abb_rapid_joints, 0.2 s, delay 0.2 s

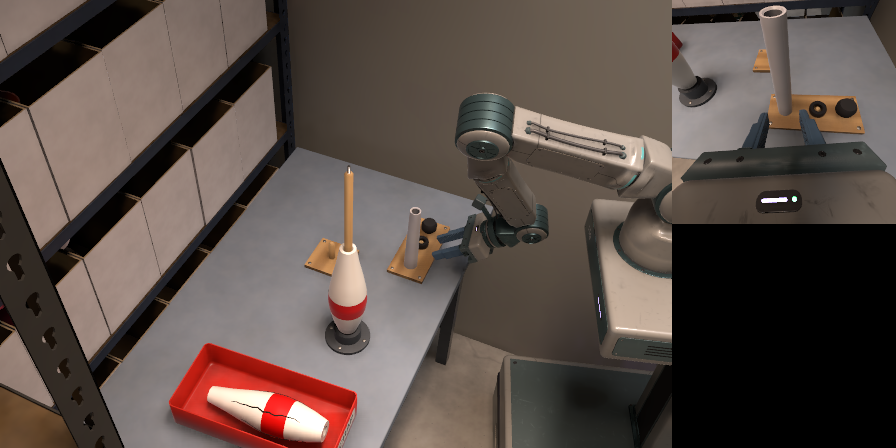R joints -4 69 -19 140 -6 -83 19, 470 -110 92, 81 -12 -58, -15 -99 0, 43. Torso joints 561. Base. Camera 531 1065 1325, 11 -70 -71, -99 -15 -1
MoveAbsJ [-3.5,69.3,-19.3,140.0,-6.3,-83.0,18.8], vmax, fine, tool0;
g_MoveTo 43.4;
Set_torso [560.9];
Set_base [0.0,0.0,0.0];

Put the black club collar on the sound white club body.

MoveAbsJ [1.4,70.9,-22.9,133.1,-10.4,-73.1,22.9], vmax, fine, tool0;
